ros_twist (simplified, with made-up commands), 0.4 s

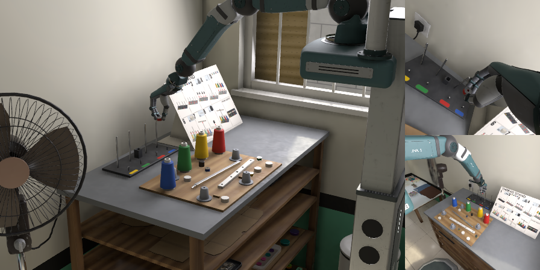R 762 -78 179, 0 0 -100, 99 -13 0, 11, tips 15 32 124, 24 61 126, 6 56 124. Base. Camera -328 1674 846, 43 -84 -34, -89 -46 0

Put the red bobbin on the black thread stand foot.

twist: {linear: {x: 0.001, y: 0.000, z: -0.085}, angular: {x: 0.00, y: 0.00, z: 0.00}}
gripper: {position: 0.000}
thumb: {thumb_x: -0.002, thumb_y: -0.008, thumb_z: 0.001}
index: {index_x: 0.000, index_y: 0.002, index_z: -0.001}
middle: {middle_x: 0.000, middle_y: 0.002, middle_z: -0.001}
cmd_vel: {linear: {x: 0.000, y: 0.000}, angular: {z: 0.000}}
